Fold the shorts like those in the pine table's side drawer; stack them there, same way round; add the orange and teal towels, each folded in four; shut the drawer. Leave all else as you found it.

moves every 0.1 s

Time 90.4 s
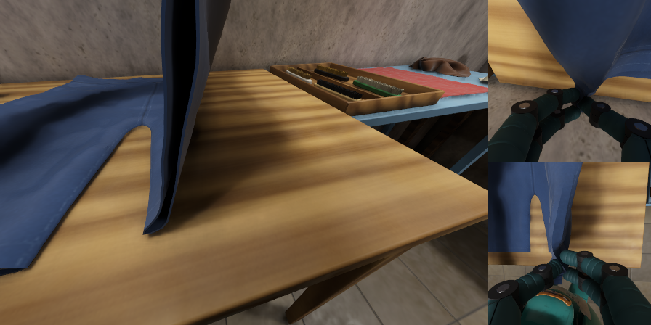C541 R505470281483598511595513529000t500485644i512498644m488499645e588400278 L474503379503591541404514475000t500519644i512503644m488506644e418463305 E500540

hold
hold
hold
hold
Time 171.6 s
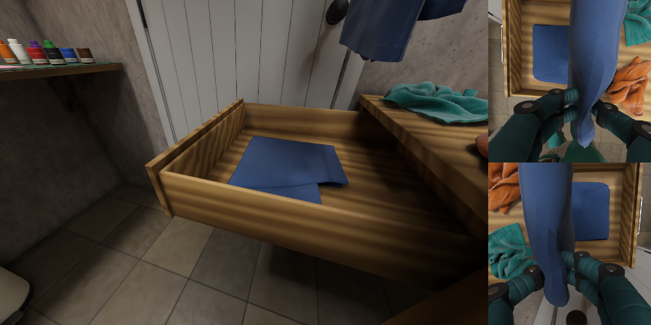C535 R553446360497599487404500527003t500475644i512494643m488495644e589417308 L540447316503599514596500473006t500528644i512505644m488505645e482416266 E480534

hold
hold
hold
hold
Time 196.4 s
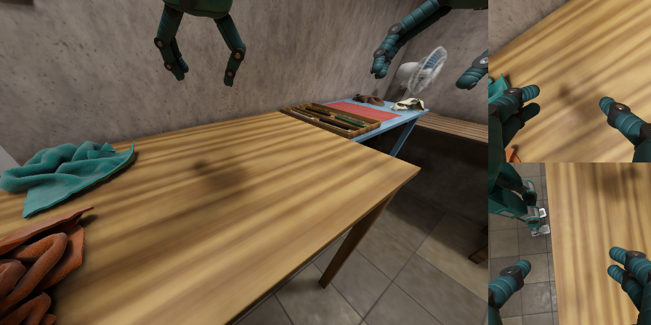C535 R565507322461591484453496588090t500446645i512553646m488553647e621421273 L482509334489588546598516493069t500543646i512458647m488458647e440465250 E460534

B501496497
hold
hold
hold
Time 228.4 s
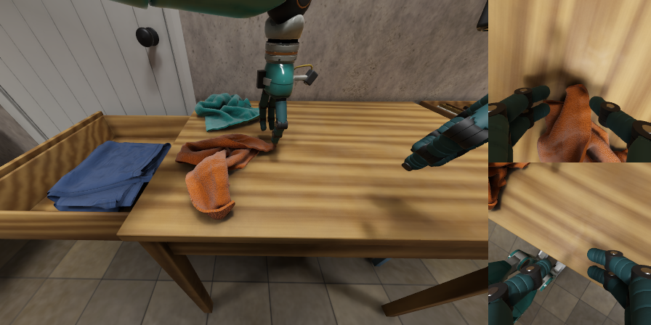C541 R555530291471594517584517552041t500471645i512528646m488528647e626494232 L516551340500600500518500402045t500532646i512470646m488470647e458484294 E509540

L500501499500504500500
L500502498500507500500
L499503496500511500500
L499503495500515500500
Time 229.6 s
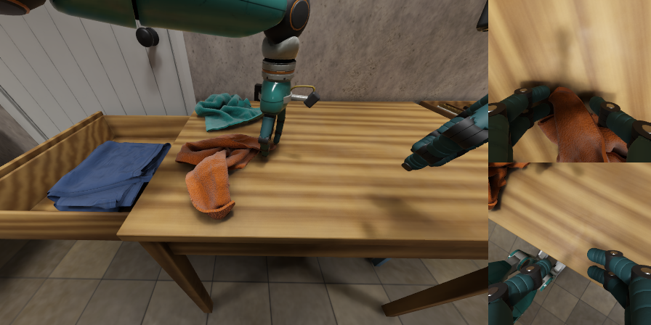C541 R555530291471594517584517552041t500471645i512528646m488528647e626494232 L515558335500600500463500407045t500532646i512470646m488470647e453487294 E509540

L500510500
hold
hold
L500500500
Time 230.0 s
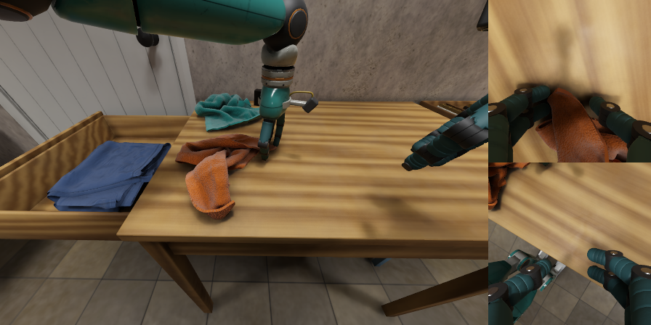C541 R555530291471594517584517552041t500471645i512528646m488528647e626494232 L515559335501600500463501407045t500532646i512470646m488470647e454488294 E509540

hold
L500502500
L500503500
L500504500
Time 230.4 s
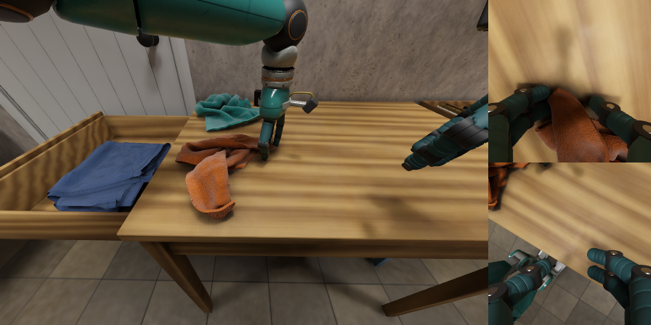C541 R555530291471594517584517552041t500471645i512528646m488528647e626494232 L515560335501600500463500407045t500532646i512470646m488470647e454488294 E509540

L500505500
hold
L500504500500500500500
hold
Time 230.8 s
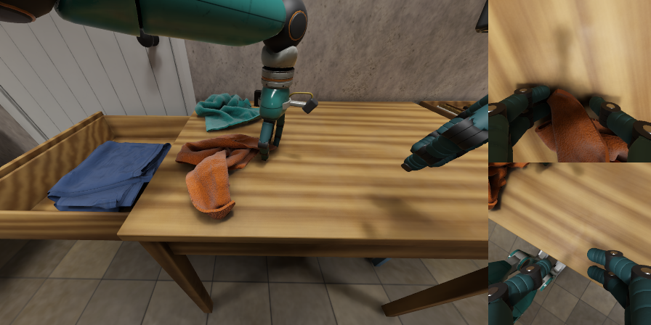C541 R555530291471594517584517552041t500471645i512528646m488528647e626494232 L515560335501600500463500407045t500532646i512470646m488470646e454488294 E509540

hold
hold
L500503500t500495500i500504500m500505500
hold
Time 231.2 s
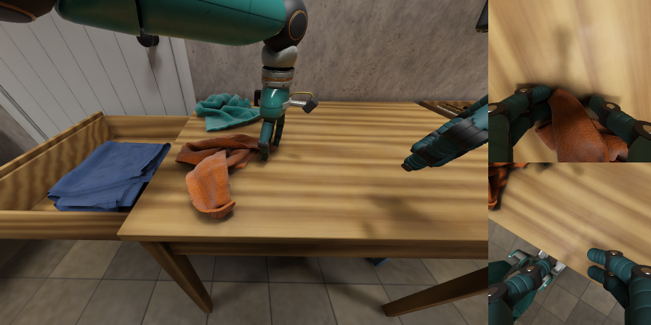C541 R555530291471594517584517552041t500471645i512528646m488528647e626494232 L515560335500600500463500407043t500531646i512471646m488471646e454488294 E509540

Li500504500
Lt500494500i500504500m500505500
L500502501i500504500m500504500
Li500504500m500504500
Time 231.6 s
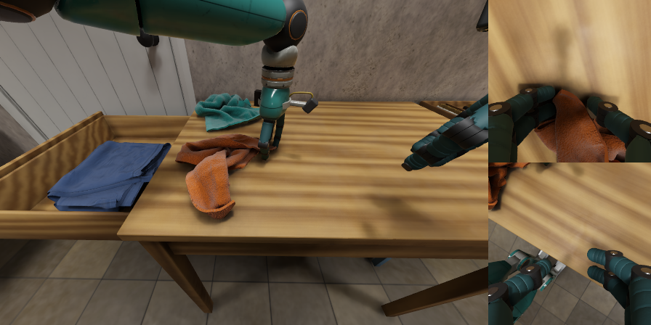C541 R555530291471594517584517552041t500471645i512528646m488528647e626494232 L515560335500600499463499407035t500529646i512476646m488477646e454488294 E509540

L500503501t500494499i500504500m500504500
Lt500494499i500504500m500504500
Li500504500m500504500
Lt500495500i500504500m500504500
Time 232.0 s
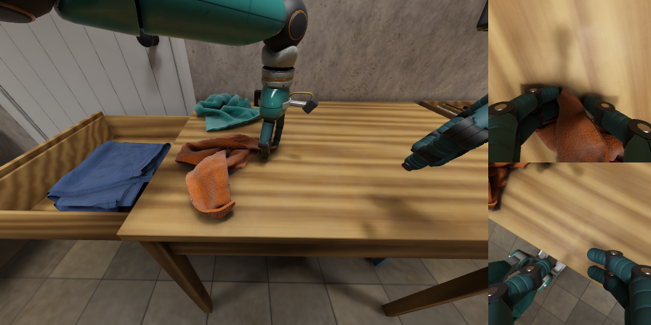C541 R555530291471594517584517552041t500471645i512528646m488528647e626494232 L515560335501600500463500407027t500525645i512481646m488481646e454488294 E509540

Lt500495500i500504500m500504500
Li500504500m500504500
Lt500495500i500504500m500504500
L500504501t500494500i500504500m500504500
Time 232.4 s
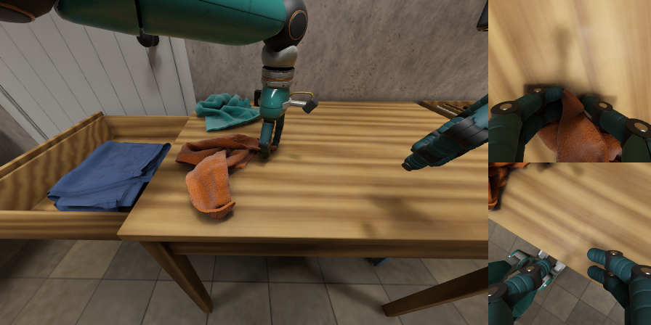C541 R555530291471594517584517552041t500471645i512528646m488528647e626494232 L515560335500600499463500407021t500523646i512485646m488485646e454488294 E509540

Li500504500m500505500
L500503501t500494499i500504500m500505500
Lt500493499i500504500m500505500
Li500504500m500505500
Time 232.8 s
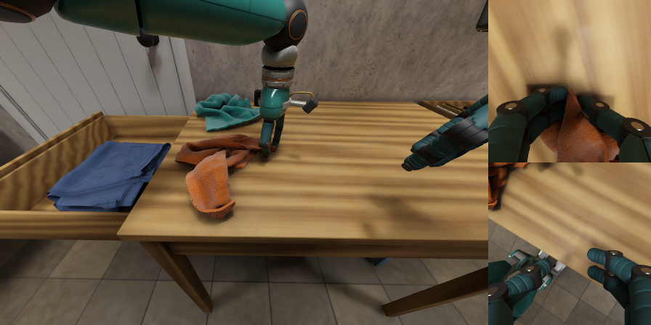C541 R555530291471594517584517552041t500471645i512528646m488528647e626494232 L515560335500600499463500407011t500518646i512490646m488491647e454488294 E509540

Lt500494500i500504500m500505500
Lt500495500i500504500m500505500
Lt500495500i500505500m500505500
Lt500494500i500505500m500505500
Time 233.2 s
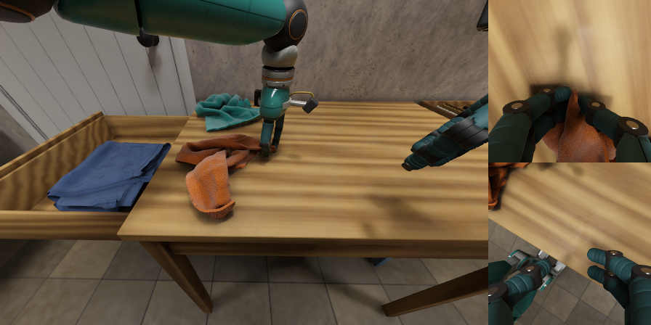C541 R555530291471594517584517552041t500471645i512528646m488528647e626494232 L515560335501600500463500407003t500515646i512494647m488496647e454488294 E509540

L500504501t500494500i500505500m500505500
L500504501t500493499i500505500
L500504501t500492499m500503499
L500504501t500491496i500505497m500507497
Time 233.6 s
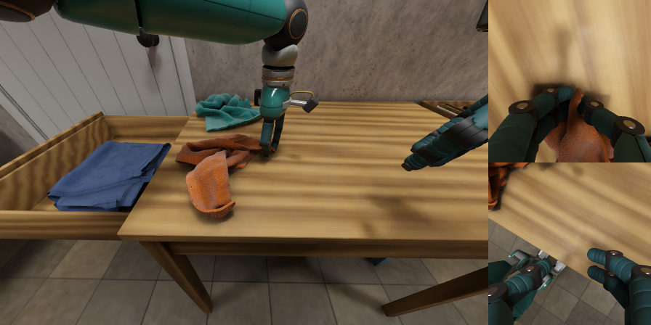C541 R555530291471594517584517552041t500471645i512528646m488528647e626494232 L515559335500600499463500407001t500514647i512496648m488497648e454488294 E509540

L500503501t500480491i500513493m500514493
Lt500471484i500521488m500521488
Lt500470482i500522487m500523486
Lt500471483
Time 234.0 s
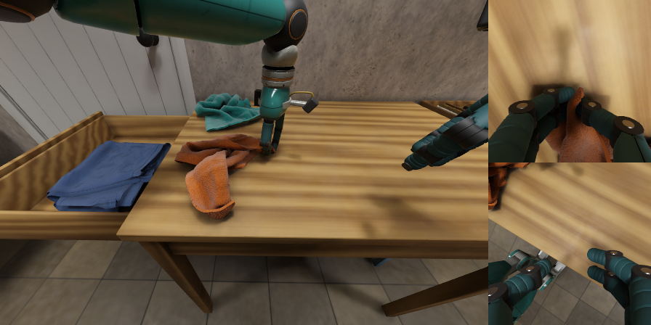C541 R555530291471594517584517552041t500471645i512528646m488528647e626494232 L515560335501600500463500407000t500511645i512498646m488499647e454488294 E509540

L500502500t500472484i500521488m500522487
L500503500
hold
hold
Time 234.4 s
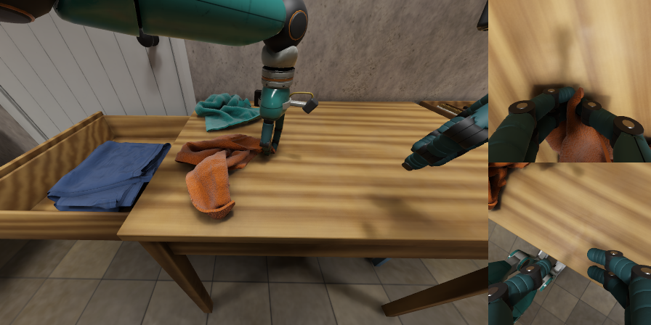C541 R555530291471594517584517552041t500471645i512528646m488528647e626494232 L515560335501600500463500407000t500511645i512498646m488499647e454488294 E509540

L500504500
hold
hold
hold
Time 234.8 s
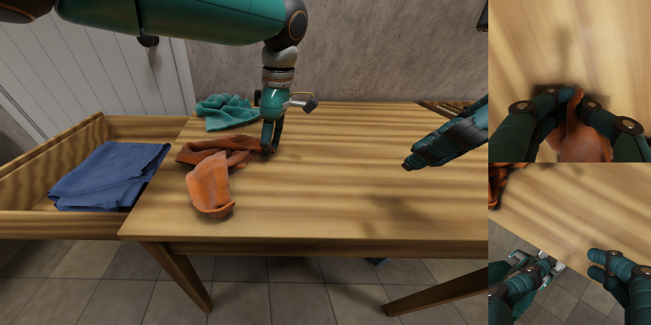C541 R555530291471594517584517552041t500471645i512528646m488528647e626494232 L515560335501600500463500407000t500511645i512498646m488499647e454488294 E509540

L500503500
hold
hold
hold
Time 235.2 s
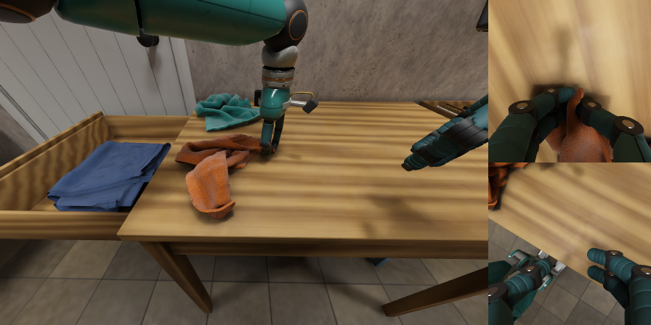C541 R555530291471594517584517552041t500471645i512528646m488528647e626494232 L515560335501600500463500407000t500511645i512498646m488499647e454488294 E509540

hold
hold
hold
hold
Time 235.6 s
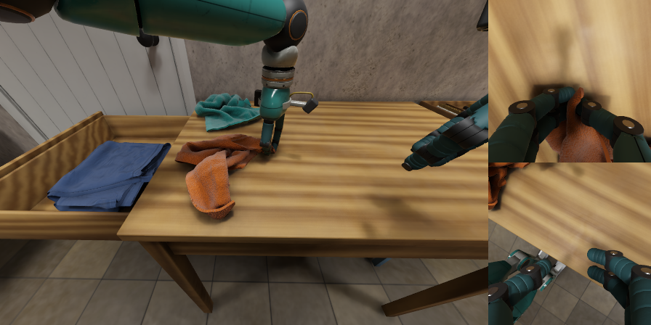C541 R555530291471594517584517552041t500471645i512528646m488528647e626494232 L515560335501600500463500407000t500511645i512498646m488499647e454488294 E509540

hold
hold
hold
hold
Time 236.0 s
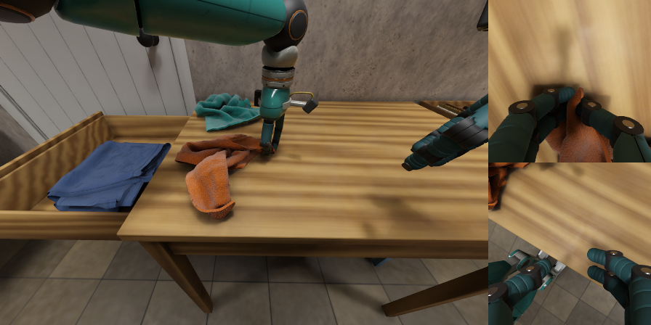C541 R555530291471594517584517552041t500471645i512528646m488528647e626494232 L515560335501600500463500407000t500511645i512498646m488499647e454488294 E509540

L499492499499500499500
L498484498499500497500
L498478499499500496500
L497478498498500497500
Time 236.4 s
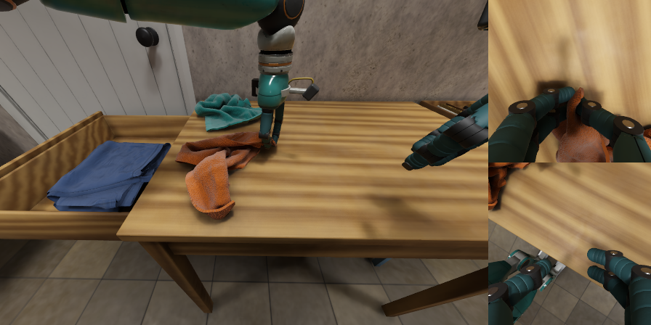C541 R555530291471594517584517552041t500471645i512528646m488528647e626494232 L514553335505600499463500407000t500511645i512498646m488499647e450486295 E509540

L498478498498500497500
L499480498498500497500
L499488498499500498500
hold
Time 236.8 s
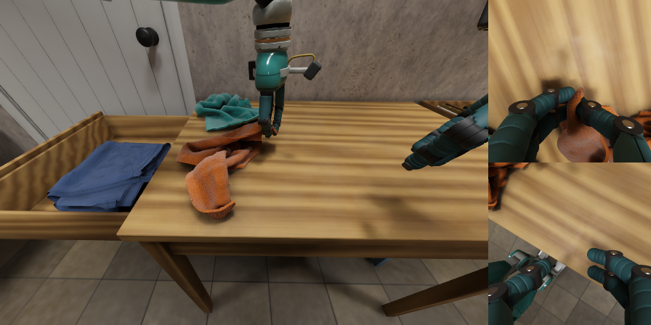C541 R555530291471594517584517552041t500471645i512528646m488528647e626494232 L514546334508600497463500407000t500511645i512498646m488499647e446483296 E509540

hold
hold
hold
hold
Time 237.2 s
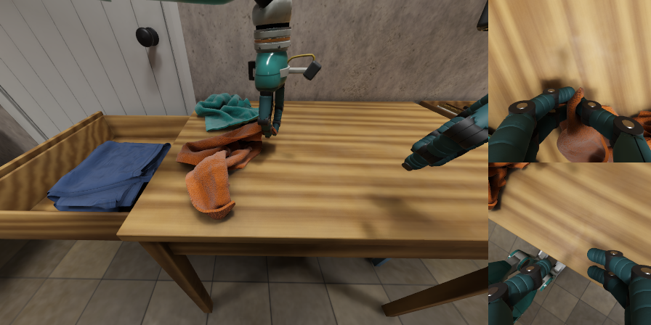C541 R555530291471594517584517552041t500471645i512528646m488528647e626494232 L514546334508600497463500407000t500511645i512498646m488499647e446484296 E509540

L500499500
L499493499499499497500
L499486498498497494500
L499478497497496491500
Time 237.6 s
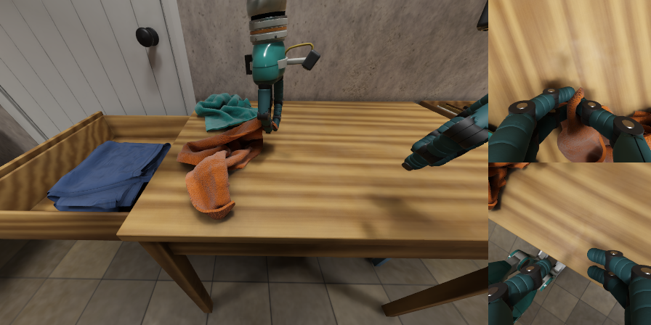C541 R555530291471594517584517552041t500471645i512528646m488528647e626494232 L514542333514599495465500406000t500510645i512498646m488499647e443483297 E509540

L500471495497495489500
L499467495496494488500
L499467494496494488500e476494501
L499468495496494488500e477494500
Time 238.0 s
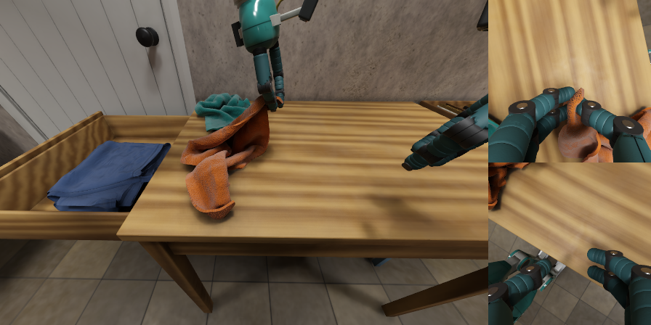C541 R555530291471594517584517552041t500471645i512528646m488528647e626494232 L514527331531595493474501404000t500510645i512498646m488499647e433481297 E509540

L500468495496494487500
L500468495496494487500
L500468495496494488500
L502468497497493488500
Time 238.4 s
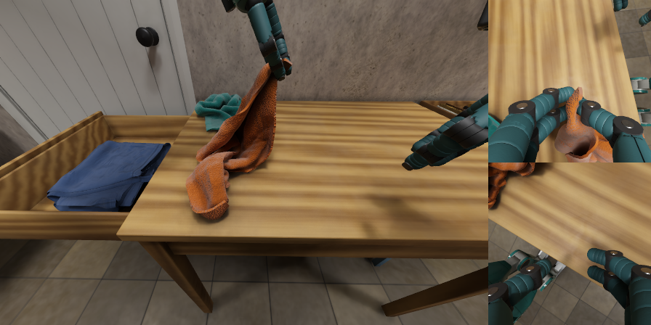C541 R555530291471594517584517552041t500471645i512528646m488528647e626494232 L515513329549587492483500401000t500510645i512498646m488499647e425480296 E509540

L504469498499492488500
L505469499500492489500
L505468499500492489500
L506468499499491489500
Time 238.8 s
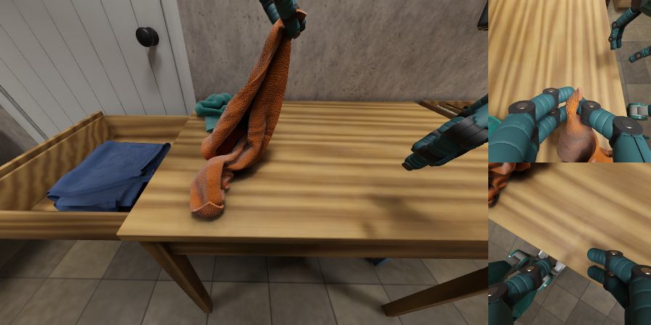C541 R555530291471594517584517552041t500471645i512528646m488528647e626494232 L517499329563577499496502400000t500510645i512498646m488500647e420480295 E509540

L506468499499491488500
L506468499500492488500
L506469499500492489500
L506468499500491489500e493495499
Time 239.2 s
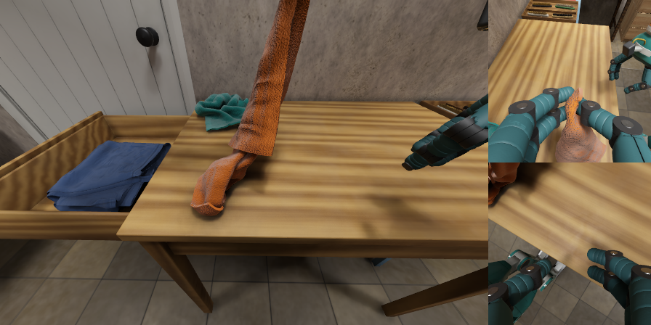C541 R555530291471594517584517552041t500471645i512528646m488528647e626494232 L520485329575566507509501400000t500509645i512498647m488500647e416479294 E509540

L506468499500491489500e493494499
L506468499501492489500
L506468499502492489500
L506469499503492489500
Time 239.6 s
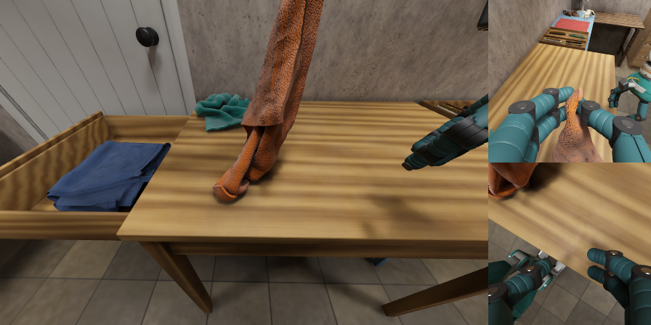C541 R555530291471594517584517552041t500471645i512528646m488528647e626494232 L522471329583553519522501402000t500509645i512498647m488499647e414477294 E509540

L505468499503492489500
L505468499503491489500
L505468499504491489500
L506468499504492489500
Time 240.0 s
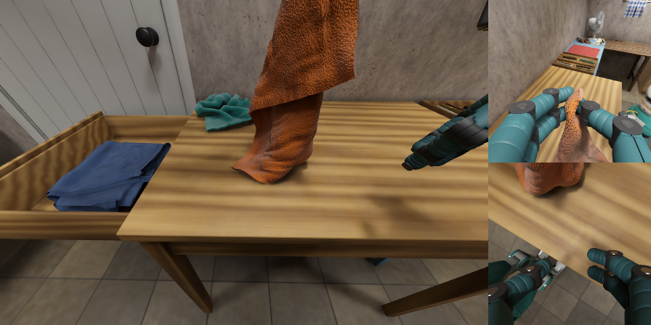C541 R555530291471594517584517552041t500471645i512528646m488528647e626494232 L525456328587538532534501406000t500509645i512498647m488499647e414476294 E509540

L506469499503493489500
L505475499502494491500
L503482500502495494500
L501491500501497497500
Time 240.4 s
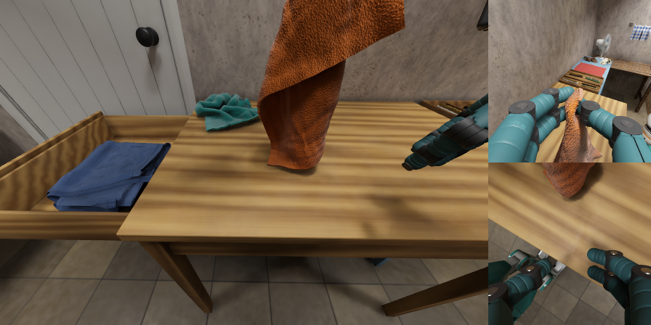C541 R555530291471594517584517552041t500471645i512528646m488528647e626494232 L527446328588527540542500409000t500509645i512498647m488499647e416475295 E509540

L500497500501499498500
L500500500
L500500500500500500500
hold
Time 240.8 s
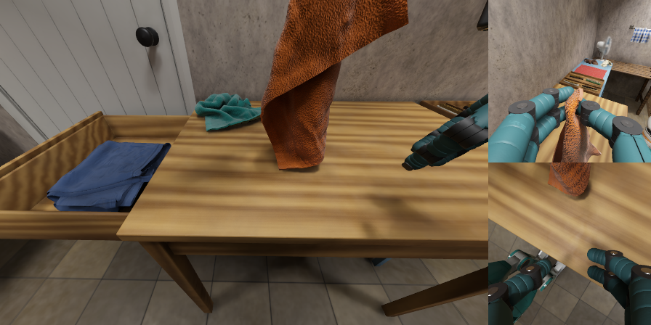C541 R555530291471594517584517552041t500471645i512528646m488528647e626494232 L527446328588526541542500409000t500509645i512498647m488499647e416475295 E509540

hold
E499497
E491479
E477449
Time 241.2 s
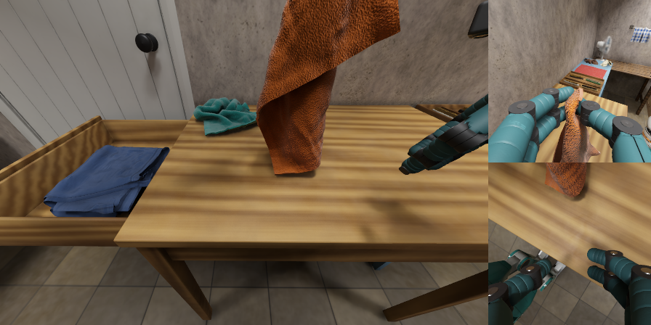C538 R554531292470594517583517553041t500471645i512528646m488528647e626495234 L525447329587526542544500410000t500509645i512498647m488499647e415476293 E507538

E463418
E454400
E455401
E465424
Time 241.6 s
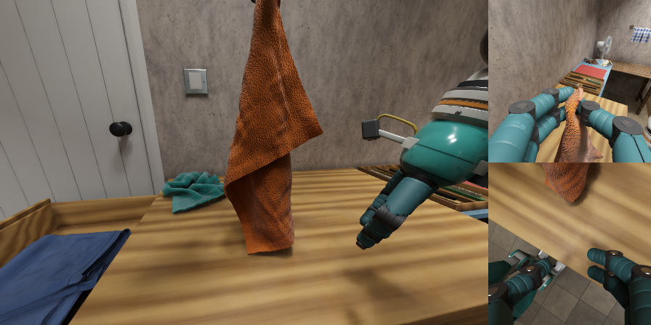C515 R541540299468594511572517568041t500471645i512528646m488528647e623503256 L506456330577526558560500420000t500509645i512498647m488499647e404484274 E497515

hold
hold
hold
hold
